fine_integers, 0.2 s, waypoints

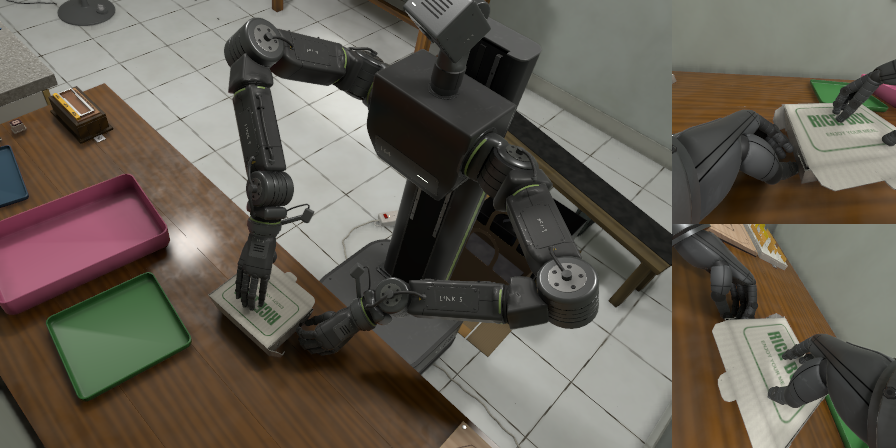R 550 9 70, -2 -1 -100, 81 58 -2, 54, tips 13 23 105, 18 83 106, 4 97 104, -11 96 101, -25 91 84. L 541 126 34, 15 -69 -71, -98 -22 0, 12, tips 12 -25 105, 18 -50 105, 3 -50 105, -11 -51 102, -23 -52 92. Base. Camera 927 499 994, -49 -42 -76, -72 69 9
54980,946,6951,-14329,-27824,324,5403,1279,2349,10534,1801,8325,10609,378,9698,10408,-1086,9560,10055,-2460,9080,8379,54056,12597,3393,19725,-15822,8194,1222,1189,-2549,10465,1793,-5028,10529,317,-5034,10488,-1079,-5068,10196,-2326,-5247,9169,0,0,0

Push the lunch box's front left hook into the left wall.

55002,961,6869,-14332,-27818,334,5365,1344,2429,10518,1758,8639,10504,379,9673,10461,-1076,9518,10079,-2448,9121,8423,54728,13710,3568,19679,-15852,8173,3969,1402,-905,10371,1792,-6255,10531,317,-6257,10490,-1030,-6006,10198,-2378,-6387,9171,1,2,0
